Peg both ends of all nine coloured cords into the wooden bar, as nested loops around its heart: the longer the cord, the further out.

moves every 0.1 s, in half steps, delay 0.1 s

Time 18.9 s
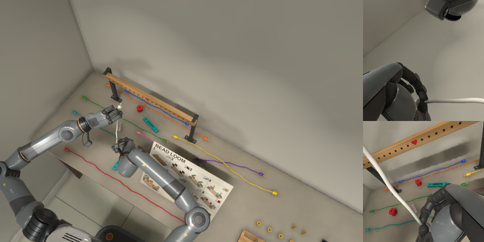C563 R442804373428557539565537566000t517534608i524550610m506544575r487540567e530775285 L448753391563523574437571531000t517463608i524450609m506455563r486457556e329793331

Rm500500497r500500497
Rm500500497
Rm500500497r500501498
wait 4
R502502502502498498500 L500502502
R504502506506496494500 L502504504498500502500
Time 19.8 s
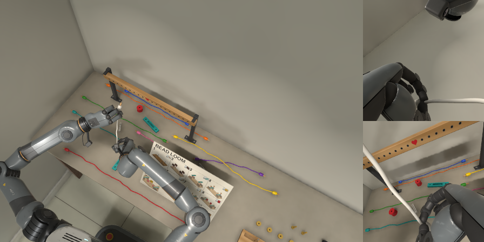C563 R442804373428557539565537566000t518535608i524551610m506544569r487541561e530775285 L448753391563523574437571531000t517463608i524450609m506455563r486457556e329793331

R509502511511496489500m500500501 L503508508496502504500
R513500515517494485500 L503512514494504504500
R514496519521490482500 L505516518492504505500
R516490521524488478500r500500501 L506518520490504505500
R517484519524488476500 L506520520488504505500e513508511
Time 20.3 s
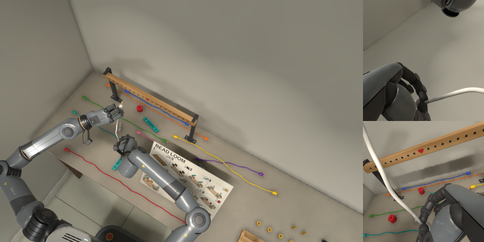C563 R444804377432560542565521573000t518535608i524551610m506544569r487541561e531774284 L449756393564528572435570530000t517463608i524450609m506455563r486457556e330793333

R515478517524488476500e503478492 L508520519490506505500e513508511
R516476519522486476500 L506522522490506507500e513502511
R517476519522486476500m500500501 L506522520490504507500t501489495i499509494
R519478519522486476500 L506522522488504507500t501493497i500506496
R521480518522486476500 L508520521488504507500
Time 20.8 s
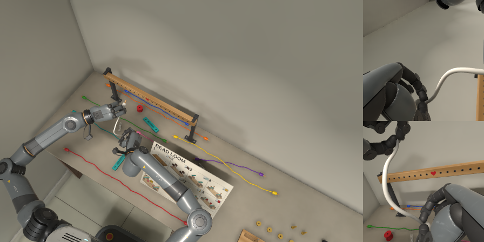C563 R449799382441565548556490582000t518535608i524551610m506544570r487541562e532769282 L451762399565538566433569526000t517463608i524450609m506455563r486457556e333794335

R526482522520486474500 L508522521490504505500
R528486524520484474500 L506522522490504505500
R530490526520484474500 L506522522488504507500
R532494526520486474500 L506524522488502507500t501492496
R532498526518484475500 L508524521488502507500i499507495
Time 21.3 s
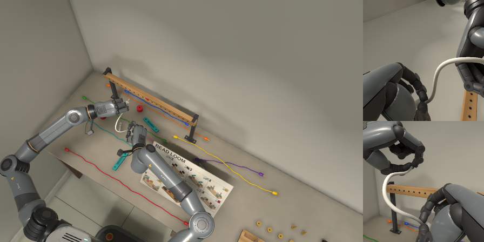C563 R457795389450568553537461584000t518535608i524551610m506544570r487541562e534767279 L452769405565549558430568522000t517463608i524450609m506455563r486457556e337793339

R532500528518484473500 L508524523488504507500
R534500529516486473500 L508524523488504507500t501491496
R534500529516486473500 L508526523488504507500i499508495
R532500528516484473500 L508526523488502507500
R530500526514486471500 L510526523488502507500
